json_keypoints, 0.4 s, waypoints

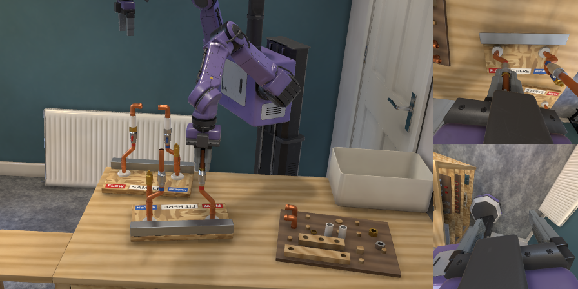R 421 -409 422, 0 0 -100, 0 -100 0, 94. L 490 473 212, 0 0 -100, 86 -51 0, 18. Base. Camera 1100 1671 878, -44 -80 -41, -89 46 4
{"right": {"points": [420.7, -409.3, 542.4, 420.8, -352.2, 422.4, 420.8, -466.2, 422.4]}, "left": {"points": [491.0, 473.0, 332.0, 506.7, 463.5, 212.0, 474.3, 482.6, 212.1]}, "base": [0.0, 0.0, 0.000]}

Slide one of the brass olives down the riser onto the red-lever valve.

{"right": {"points": [420.7, -409.3, 542.5, 420.7, -352.2, 422.6, 420.7, -466.2, 422.5]}, "left": {"points": [491.0, 473.0, 330.1, 512.9, 460.0, 210.0, 468.4, 486.2, 210.2]}, "base": [0.0, -0.1, 0.000]}
